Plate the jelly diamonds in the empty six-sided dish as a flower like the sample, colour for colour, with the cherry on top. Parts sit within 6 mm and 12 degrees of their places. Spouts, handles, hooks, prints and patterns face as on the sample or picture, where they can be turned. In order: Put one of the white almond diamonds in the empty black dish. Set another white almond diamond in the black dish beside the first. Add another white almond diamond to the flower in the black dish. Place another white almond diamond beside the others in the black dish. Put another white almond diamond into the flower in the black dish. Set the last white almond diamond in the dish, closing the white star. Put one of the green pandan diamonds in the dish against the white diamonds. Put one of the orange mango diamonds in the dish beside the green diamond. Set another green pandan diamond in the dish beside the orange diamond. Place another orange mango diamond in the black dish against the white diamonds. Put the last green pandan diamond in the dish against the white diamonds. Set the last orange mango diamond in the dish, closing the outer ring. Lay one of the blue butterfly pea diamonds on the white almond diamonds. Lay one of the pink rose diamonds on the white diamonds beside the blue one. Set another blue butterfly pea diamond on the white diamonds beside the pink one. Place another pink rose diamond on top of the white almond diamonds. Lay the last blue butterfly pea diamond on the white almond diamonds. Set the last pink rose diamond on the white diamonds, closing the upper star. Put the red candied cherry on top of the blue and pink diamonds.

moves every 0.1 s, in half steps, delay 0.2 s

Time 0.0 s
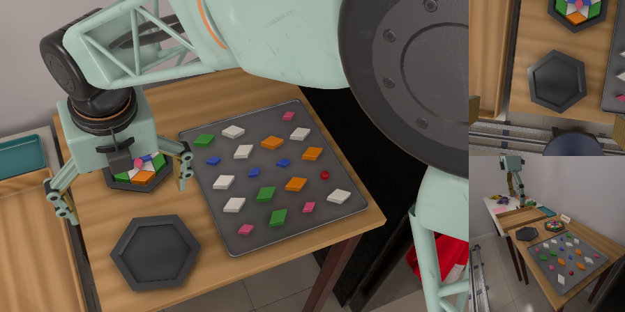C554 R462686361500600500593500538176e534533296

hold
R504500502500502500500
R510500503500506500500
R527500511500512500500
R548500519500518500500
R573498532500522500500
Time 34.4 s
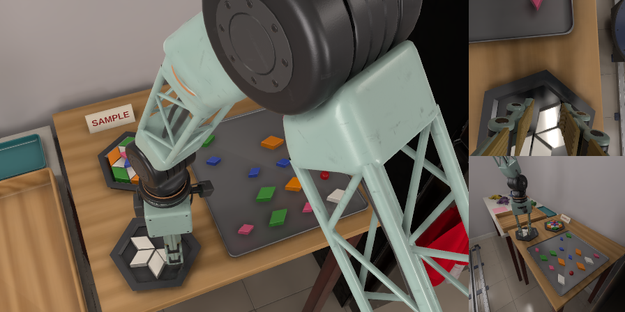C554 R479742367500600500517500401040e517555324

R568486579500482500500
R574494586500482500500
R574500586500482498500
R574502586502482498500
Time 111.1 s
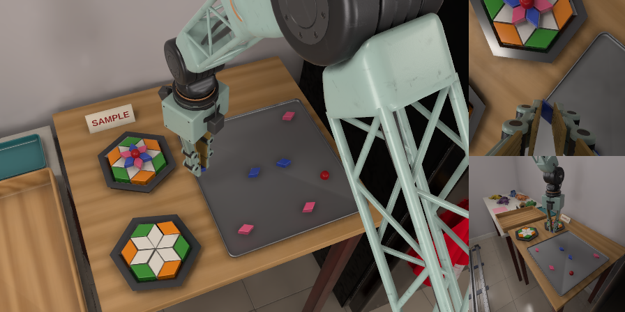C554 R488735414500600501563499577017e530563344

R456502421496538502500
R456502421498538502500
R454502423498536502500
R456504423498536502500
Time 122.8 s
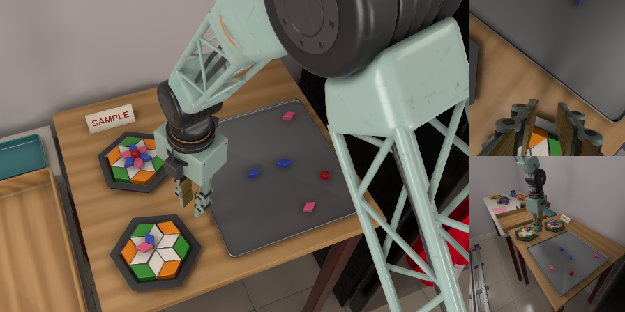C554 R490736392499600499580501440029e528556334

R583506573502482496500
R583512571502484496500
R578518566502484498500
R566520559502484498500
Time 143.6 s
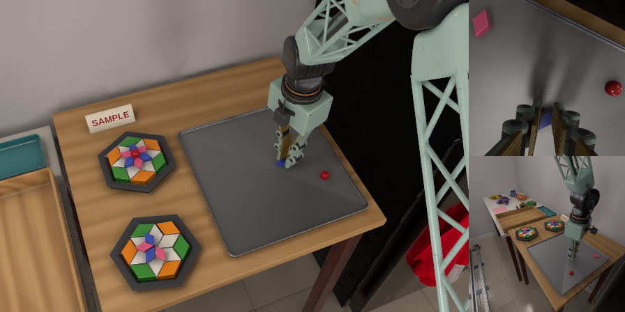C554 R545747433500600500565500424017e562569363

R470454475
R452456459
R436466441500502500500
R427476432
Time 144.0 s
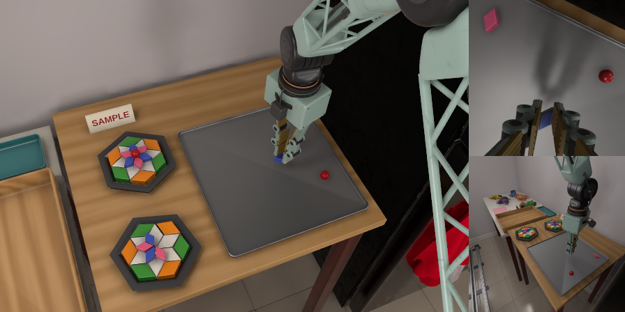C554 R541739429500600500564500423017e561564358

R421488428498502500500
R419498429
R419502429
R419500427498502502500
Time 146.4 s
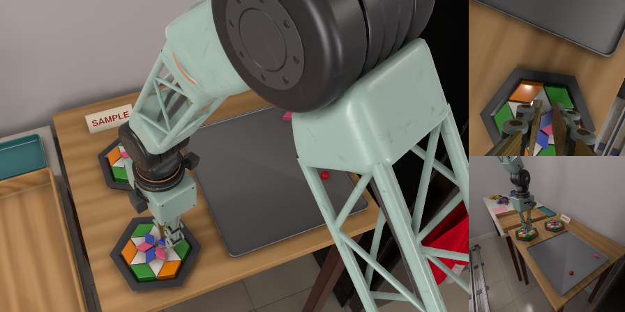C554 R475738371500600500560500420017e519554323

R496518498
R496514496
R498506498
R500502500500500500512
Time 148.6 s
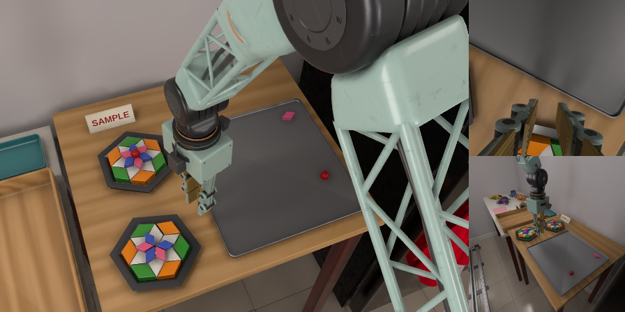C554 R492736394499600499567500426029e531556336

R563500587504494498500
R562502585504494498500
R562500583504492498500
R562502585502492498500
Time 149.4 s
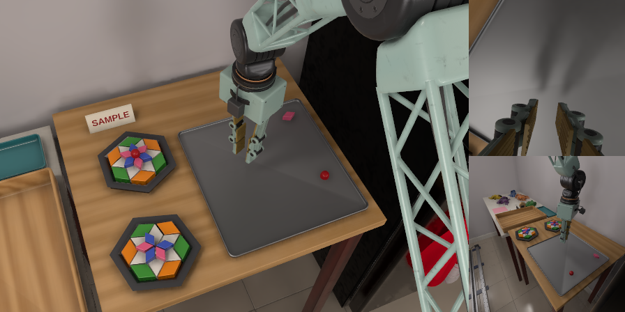C554 R519736431499600498575500434029e549566356

R562504587504494498500
R562508585504494498500
R562512583504494498500
R556516578504492498500
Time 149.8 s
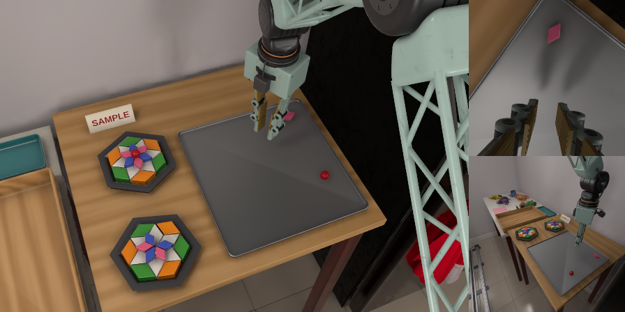C554 R533736449499600499579500438029e557573365

R549518569504492498500
R537518552504494498500
R526518537504496498500
R514512520
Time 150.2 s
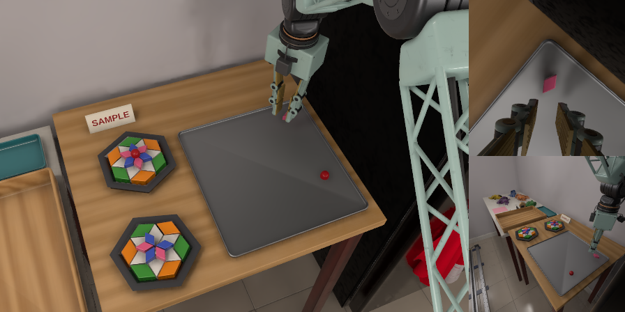C554 R545739466499600499582500443029e564583375

R507508511
R502502502502500498500
hold
R498500500
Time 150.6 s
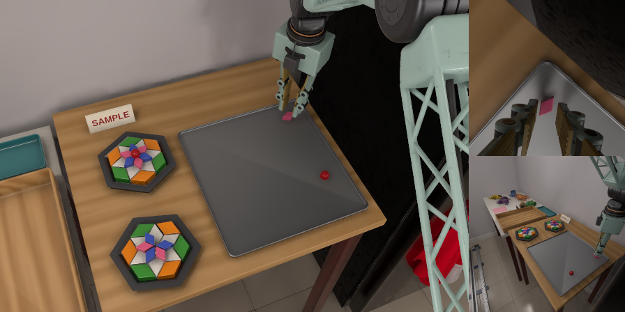C554 R549742471499600499583500444029e566587378

R498500500
hold
hold
R500508500
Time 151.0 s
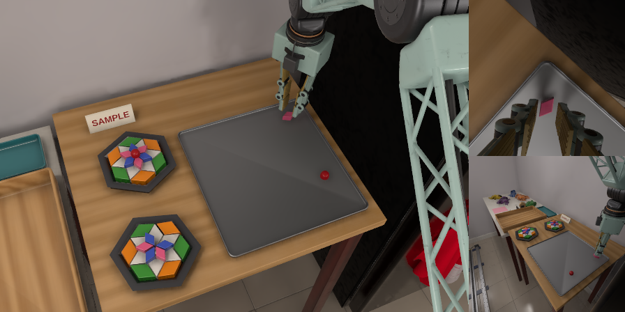C554 R549742471500600500583500444029e566587378

R500516502
R500522502
R500522502
R500520500
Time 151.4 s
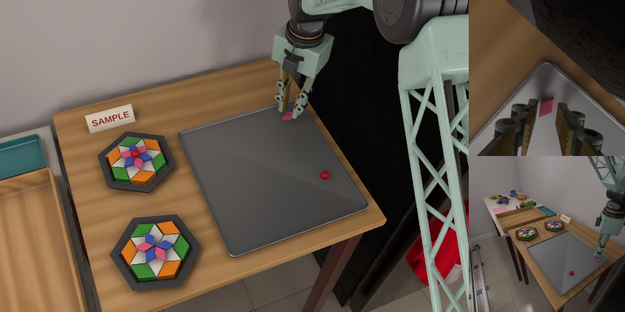C554 R549744471500600500583500444029e566588379

R500516500
R500508498
R500504500
hold
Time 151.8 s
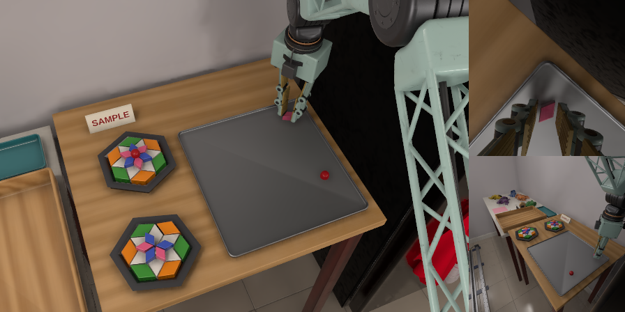C554 R549748472500600500583500444029e565590380

R500500500500500500487
hold
hold
hold
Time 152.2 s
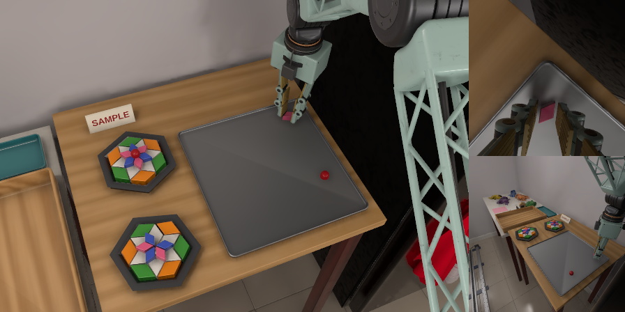C554 R549748472500600500583500444029e565591380

hold
hold
R500492500
R498482500
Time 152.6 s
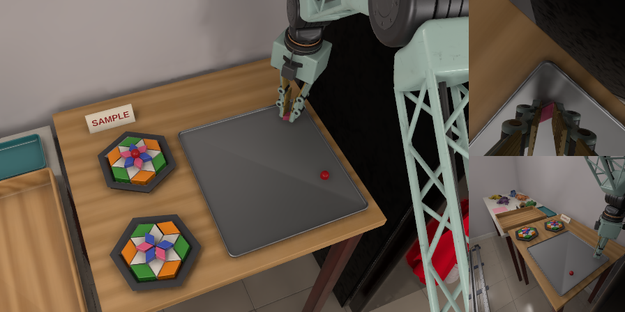C554 R549748471500600500583500444017e565590380

R496468496500496500500
R491460489500492500500
R477454470500488500500
R461454452500486500500
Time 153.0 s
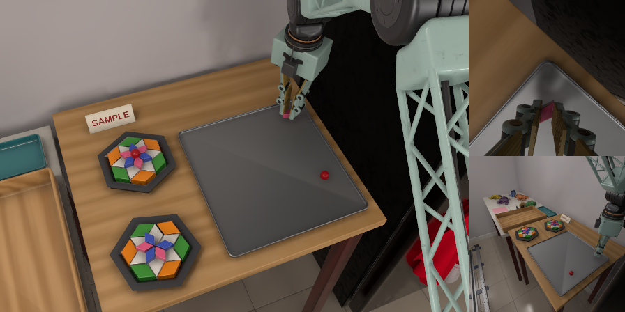C554 R548745471500600500584500445017e565588379

R446466434500484500500
R437478423498484500500
R434488419498484500500
R432496419498484500500
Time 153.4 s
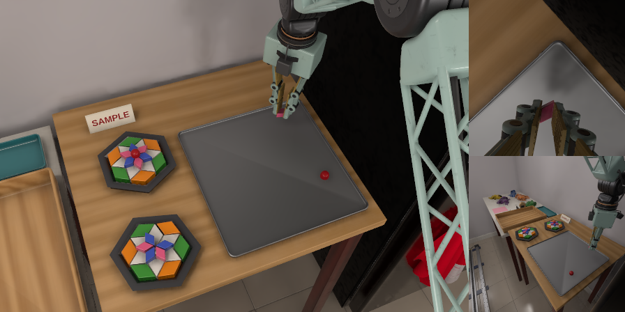C554 R541736462500600501589501454017e562578371

R432500417496484500500
R432502417496484500500
R434500419496486500500
R434500419496486502500
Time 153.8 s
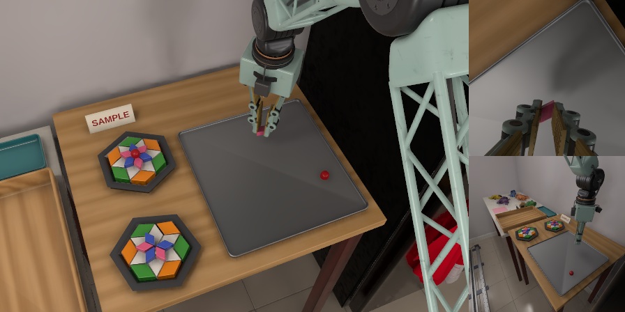C554 R527734444500600502594500465017e553569361

R434500419496484502500
R434500417496484502500
R432500419498484502500
R432500419498484502500
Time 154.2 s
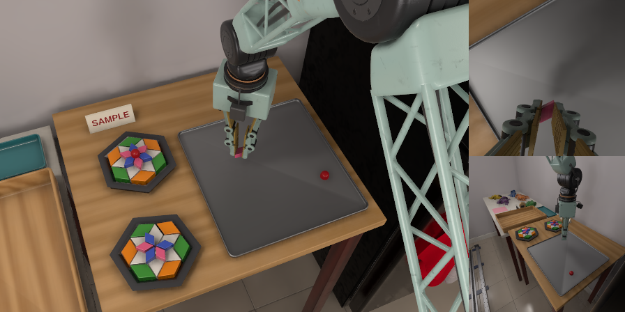C554 R512734427500600501597500476017e544563352

R432500417496484500500
R434500419496486500500
R434500419496486502500
R434500419498484502500
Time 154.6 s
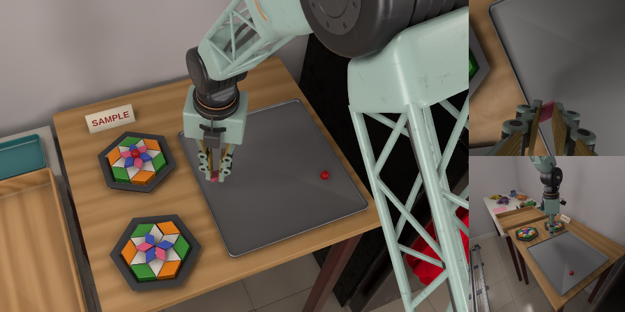C554 R498735409501600502599500487017e535559342

R432504419498484502500
R434504419496486502500
R439506425496486502500
R446506436498486502500
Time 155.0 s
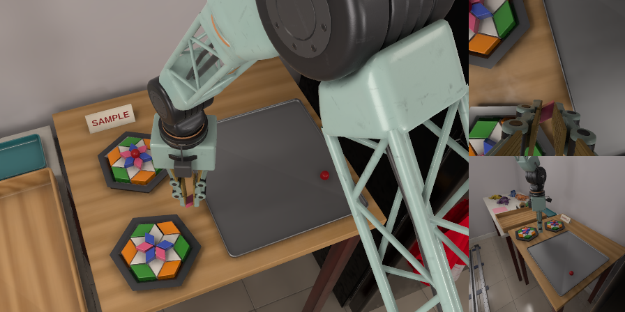C554 R484735391501600502600499499017e526556332

R459506450498486502500
R471508465496490502500
R484506480496494504500
R493502491
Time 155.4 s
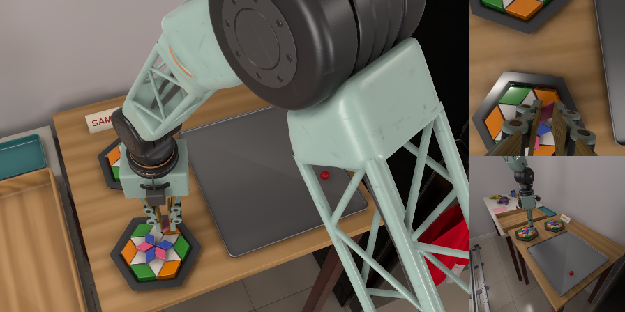C554 R472736377501600502600499509017e518556325

R498500498
hold
hold
hold
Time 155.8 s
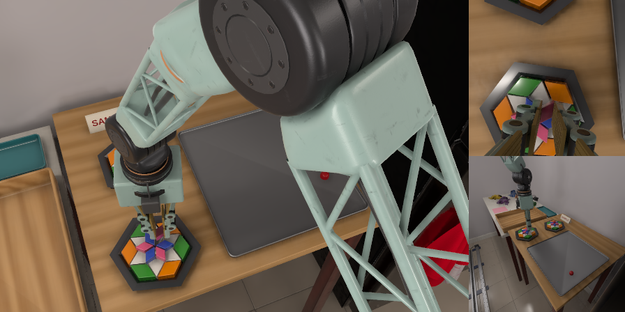C554 R470737374500600500599500512017e517556324

R500504500
R500510500
R500514500
R500514498
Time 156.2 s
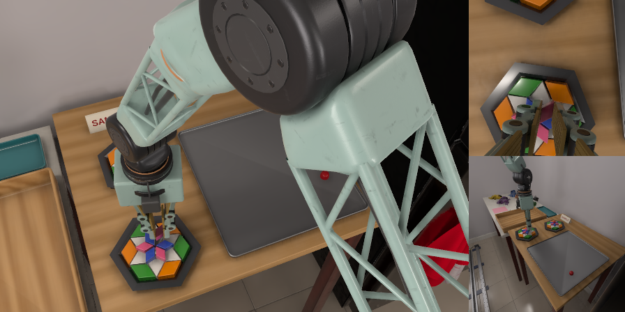C554 R470737374500600500599500512017e516556325

R498510496
R499508494
R498504496
R498502498500500500512
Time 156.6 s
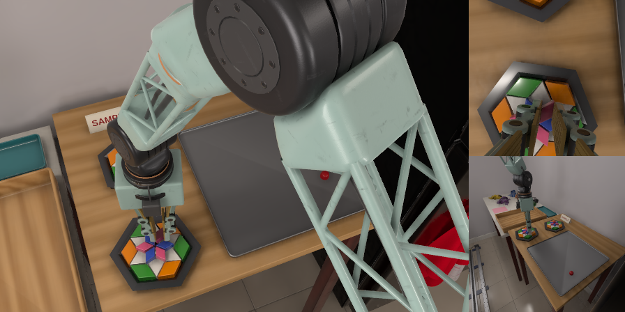C554 R470740374500600500599500512017e515558326

hold
hold
hold
hold
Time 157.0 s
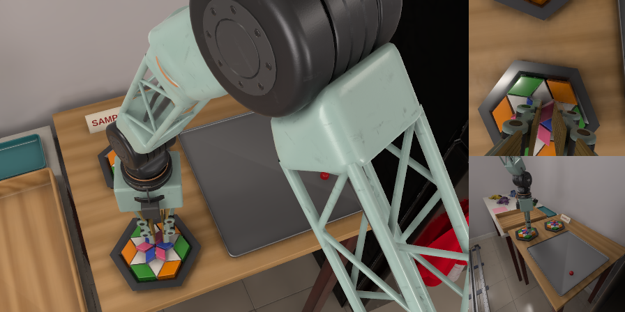C554 R469740373500600500599500512017e515558325

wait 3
R500498500
R502496500
R506490503
R515486508500500498505
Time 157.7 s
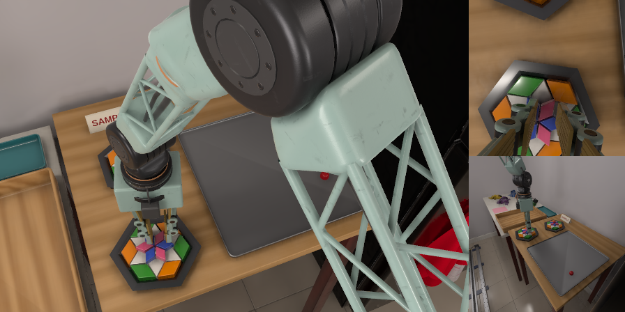C554 R469740373500600500599500512029e515558325

R536484518
R559486530
R582488541
R596492546
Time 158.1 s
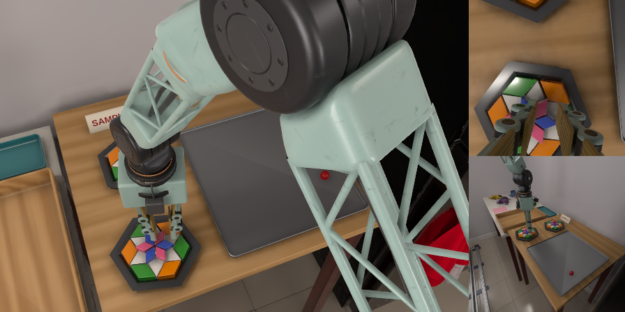C554 R473738375500600500599500512034e518556325

R601498551
R603500553
R603500551
R603498551502498498500
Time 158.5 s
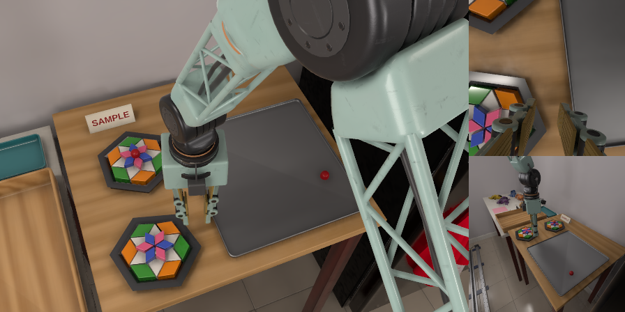C554 R492736385499600500599501512034e530553331

R603500553
R603500553
R603500551
R601500551
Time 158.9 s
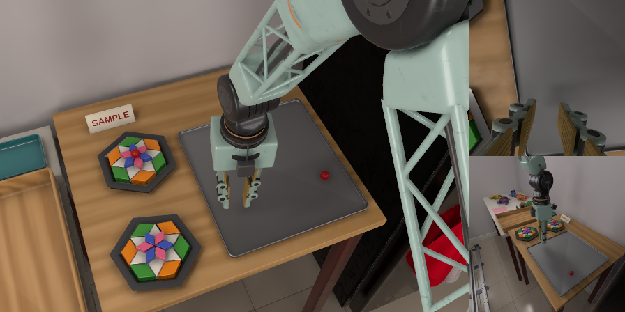C554 R515736396498600500599502513034e544552338

R601502553
R603502553
R603504553
R601510551
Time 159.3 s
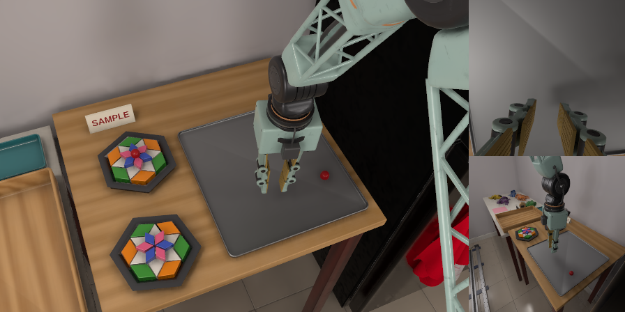C554 R536736407498600499599502513034e558553345

R594516548
R582518541
R563516533
R546514525
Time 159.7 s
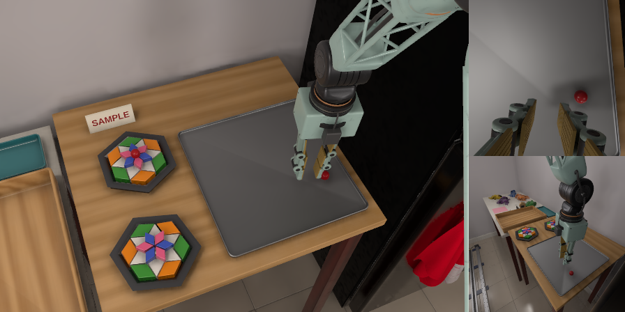C554 R558738417498600499599502513034e571556352

R525512515
R511510507
hold
hold
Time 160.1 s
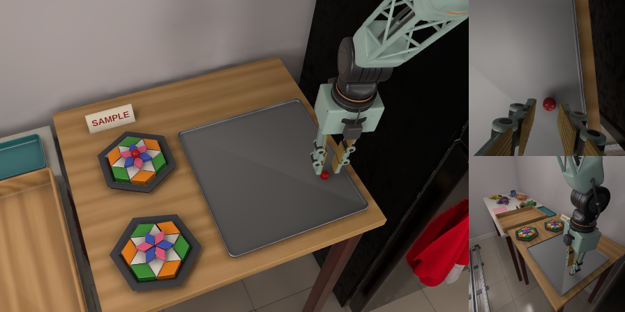C554 R568741422499600499599501513034e577559356

hold
R500510500
R500520500
R500528500
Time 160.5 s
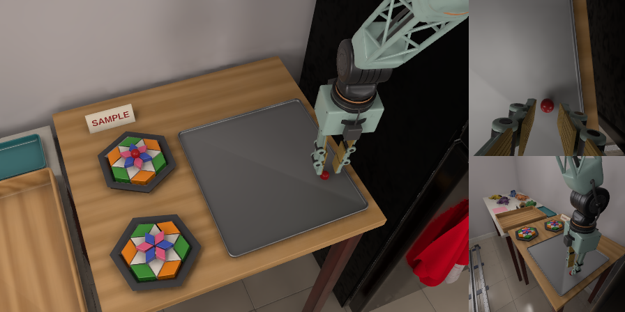C554 R569741423500600500599500513034e577559356

R500528498
R500526500
R500520500
R500510500
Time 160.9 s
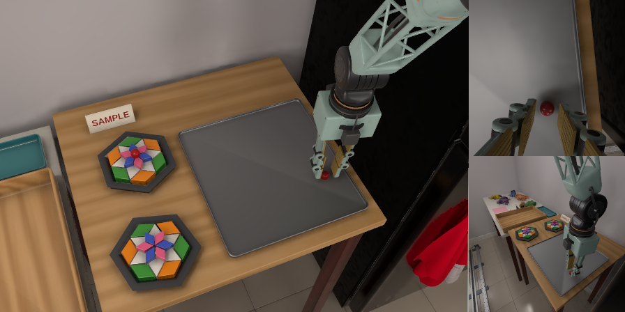C554 R569747423500600500599500513034e576562359

hold
hold
R500500500500500500486
hold
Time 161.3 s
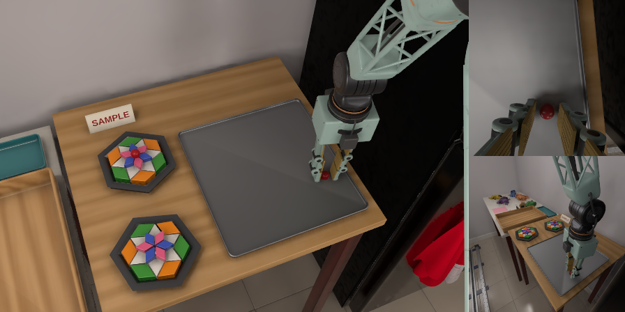C554 R569749423500600500599500513034e576564361

hold
hold
hold
hold
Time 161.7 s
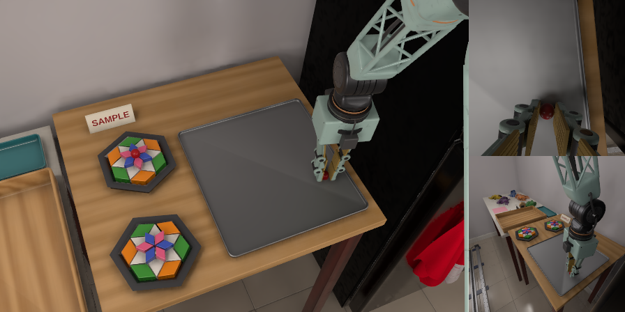C554 R569749423500600500599500513021e576564361

R500492500
R500482500
R496468498
R487460493
R466456480
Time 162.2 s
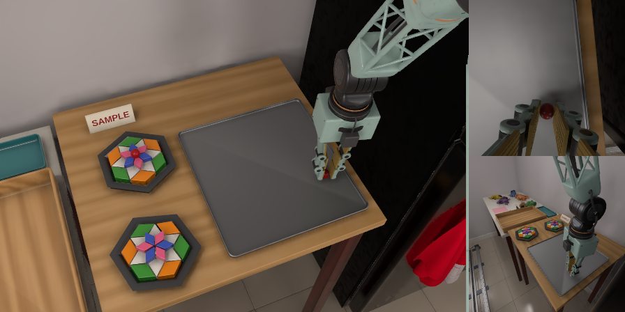C554 R569747423500600500599500513021e576563360

R445456470
R424464460
R412476453
R407492450498500500500
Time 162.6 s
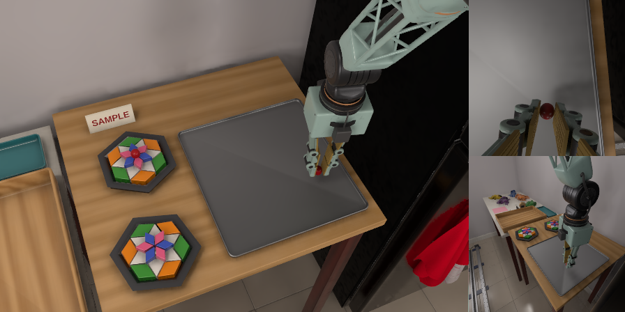C554 R560737418500600501599500513021e573557353

R407498450
R405502450
R405500448
R405500450
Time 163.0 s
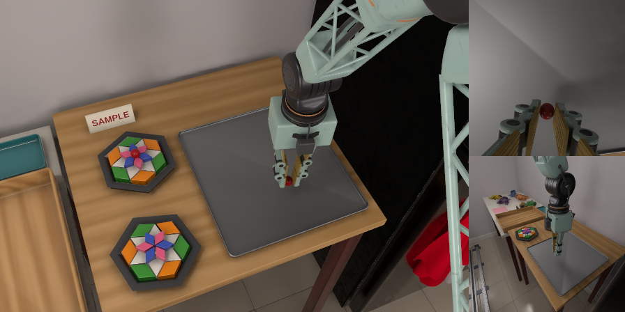C554 R540736407501600501599499513021e560553345

R407500450
R407502448
R405502448
R405502450
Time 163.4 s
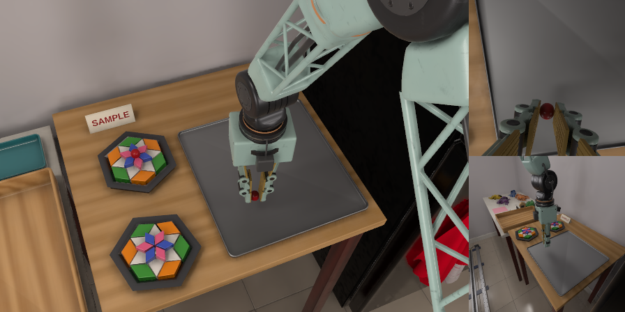C554 R520735396502600501599498512021e548551339

R405502450
R407502450
R407502450
R405502450
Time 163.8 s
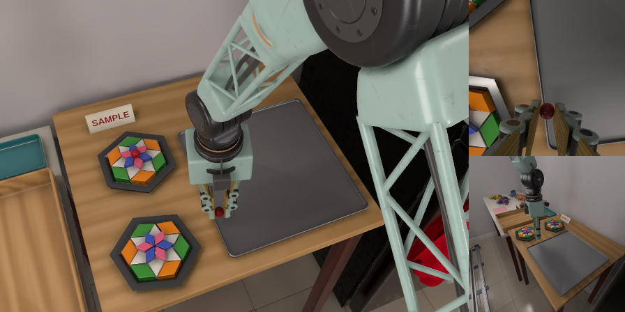C554 R500736385502600501599498513021e535552332

R407502450
R414502455
R424502460
R441504468
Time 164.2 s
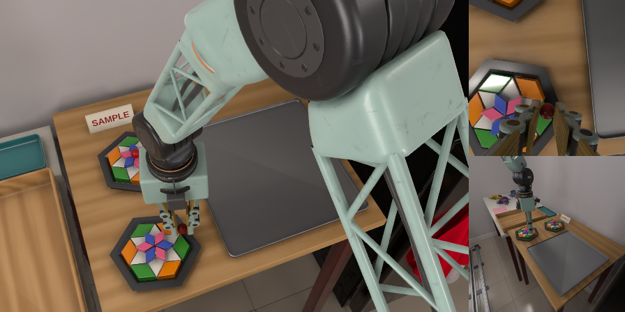C554 R480736375502600501599498513021e523553325

R458504478
R475502489
R488502497
hold
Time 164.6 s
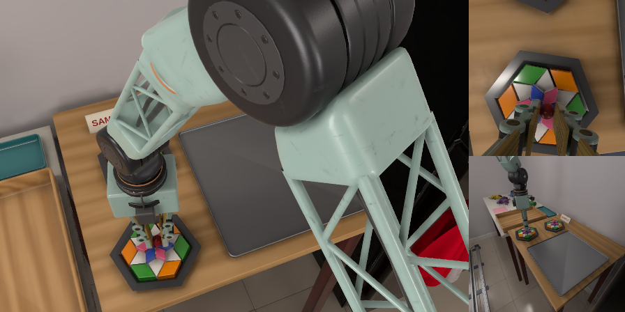C554 R468736368501600501599498513021e515555321

R500500500
hold
hold
R500506500
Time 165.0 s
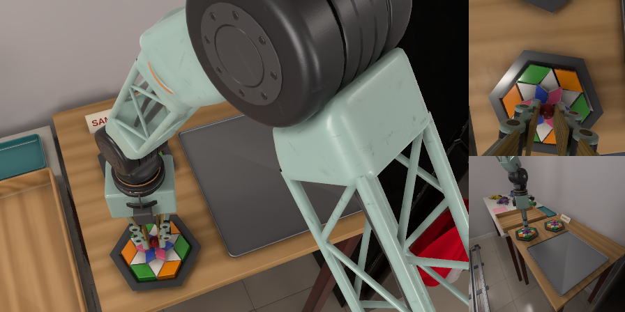C554 R467736368500600500599500513021e515555321

R498510500
R498512500
R500512498
R500510498
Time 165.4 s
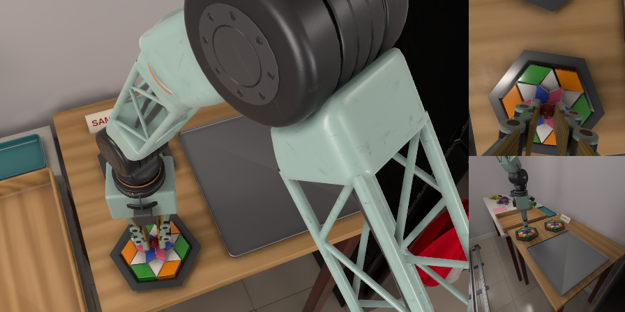C554 R467738368500600500599500513021e514555321

R500506500
R500502502
R500502500500500500513
hold
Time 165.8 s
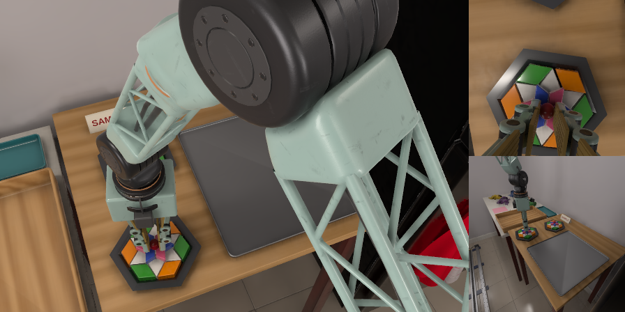C554 R467740368500600500599500513021e513556322

hold
hold
hold
hold
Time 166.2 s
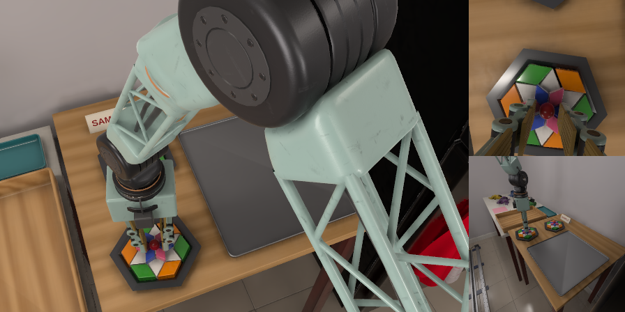C554 R467740368500600500599500513034e513557322

R500486500500500500540
R500468500500500500540
R500442500500500500540
R500428500500500500540
R500420500500500500540
